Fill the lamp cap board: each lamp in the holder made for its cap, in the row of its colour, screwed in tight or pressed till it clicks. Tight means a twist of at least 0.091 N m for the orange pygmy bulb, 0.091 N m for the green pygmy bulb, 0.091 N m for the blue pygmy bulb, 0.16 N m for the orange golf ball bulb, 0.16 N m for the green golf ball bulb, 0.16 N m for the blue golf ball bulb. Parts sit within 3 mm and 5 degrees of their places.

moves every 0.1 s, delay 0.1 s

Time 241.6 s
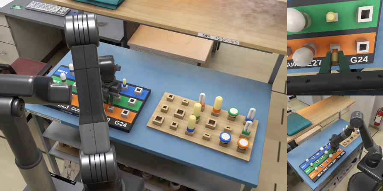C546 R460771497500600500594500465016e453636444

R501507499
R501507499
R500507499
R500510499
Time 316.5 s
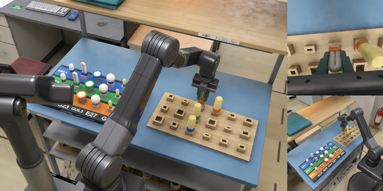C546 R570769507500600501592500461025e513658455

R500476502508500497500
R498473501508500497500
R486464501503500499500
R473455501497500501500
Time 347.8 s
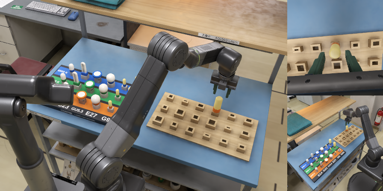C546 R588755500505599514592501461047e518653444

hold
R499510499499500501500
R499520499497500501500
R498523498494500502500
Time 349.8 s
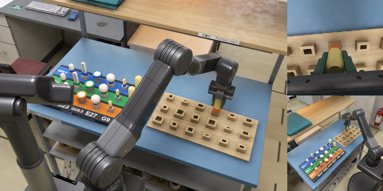C546 R587773499500600500592500461032e524665453

R500474501507500497500
R500474501509500496500
R498472501509500497500
R486462499502500499500
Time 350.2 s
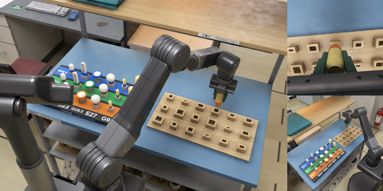C546 R588762500503600509592500461032e520657448

R471454497495499502500
R455457495491499503500
R445467493490499504500
R440475494
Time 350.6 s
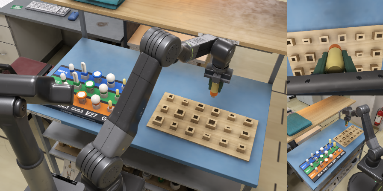C546 R577745499502600506592500462032e510646442

R438481495497500501500
R436486495
R435490496500499501500
R435494496500499501500
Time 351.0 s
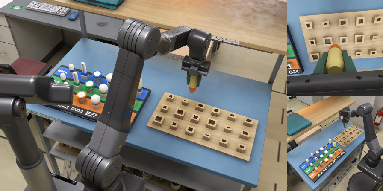C546 R550736496501600500593499462032e494635436

R435496495
R435498495
R435499495
R436500495500499501500
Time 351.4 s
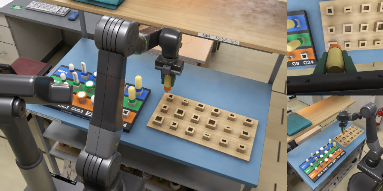C546 R519734494501600500593500463032e476626425

R436499495
R435499495
R438501496
R451511496500499501500
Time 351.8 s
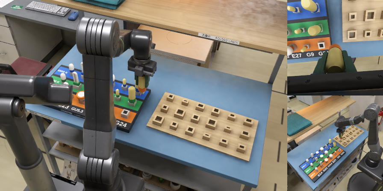C546 R494734492500600500593500464032e468623419

R467519497
R482519499
R492513500
R497507499
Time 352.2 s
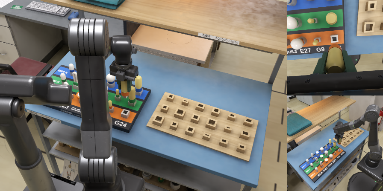C546 R478741490500600500594500465032e464624421

hold
hold
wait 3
R501500499
R502500499
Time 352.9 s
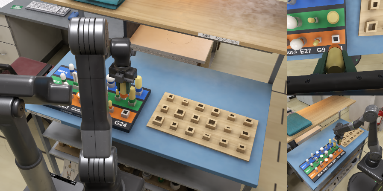C546 R478743490500600500594500465032e463624421

hold
hold
hold
R500511499
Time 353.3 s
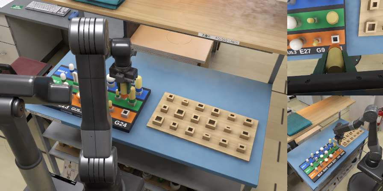C546 R478743490500600500594500465032e464624421

R500524499
R500536499
R500540499
R500533499
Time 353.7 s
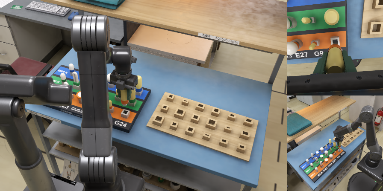C546 R478757490500600500594500465032e463628432

R500523499
R500514499
R500509499
R500506499
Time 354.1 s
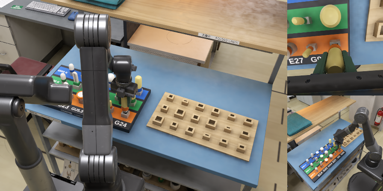C546 R478764490500600500594500465032e463631437

R500507498
R500511499
R500515499
R500515499
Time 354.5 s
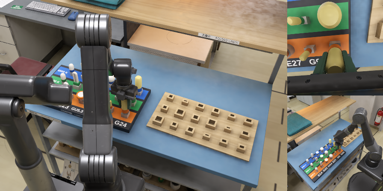C546 R478769490500600500594500465032e463633440

R500512499
R500505499500500500500
R500498499
R500496499
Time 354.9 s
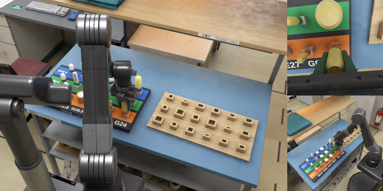C546 R478770490500600500594500465032e463634443

hold
hold
R500496499500500500515
hold
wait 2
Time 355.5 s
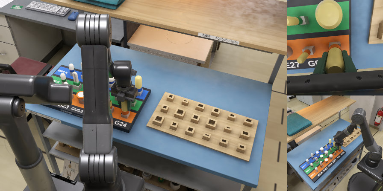C546 R478770490500600500594500465036e463634442

hold
hold
R500495499
R500485499
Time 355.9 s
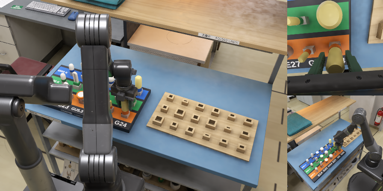C546 R478769490500600500594500465047e463633442

R500473499
R500463498
R500454498500500500540
R498446499500500500540
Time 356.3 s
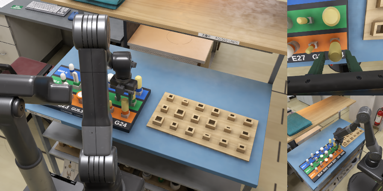C546 R478756490500600500594500465047e463629433

R494443499500500500540
R489443500500500500540
R480447501500500500525
R468454501
